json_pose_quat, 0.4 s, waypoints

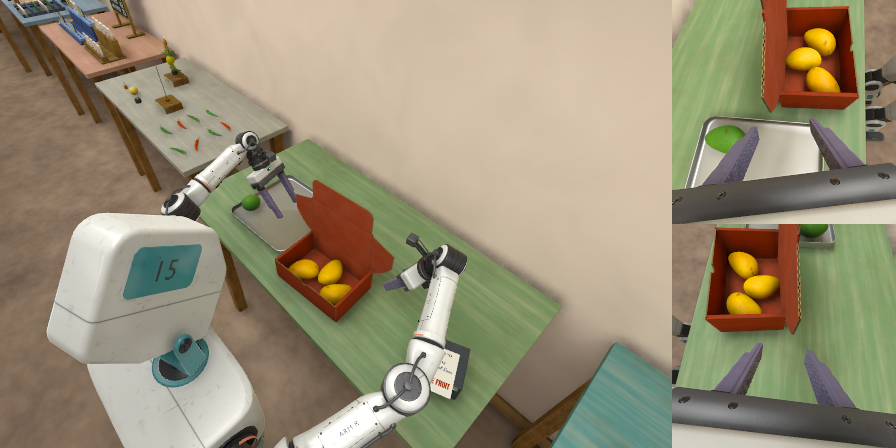R 640 -83 162, 6 51 -86, 99 -11 0, 68. L 597 381 162, 13 -50 -86, -96 -27 1, 82. Base. Camera 78 -410 1046, 48 50 -72, 72 -69 0
{"right": {"position": [0.640, -0.083, 0.162], "rotation": [0.177, -0.720, -0.642, -0.197], "gripper": 0.068}, "left": {"position": [0.597, 0.381, 0.162], "rotation": [0.166, 0.767, -0.583, 0.211], "gripper": 0.082}, "base": [0.000, 0.000, 0.000]}

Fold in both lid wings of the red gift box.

{"right": {"position": [0.638, -0.030, 0.163], "rotation": [0.175, -0.719, -0.643, -0.198]}, "left": {"position": [0.610, 0.331, 0.162], "rotation": [0.160, 0.768, -0.583, 0.210]}}
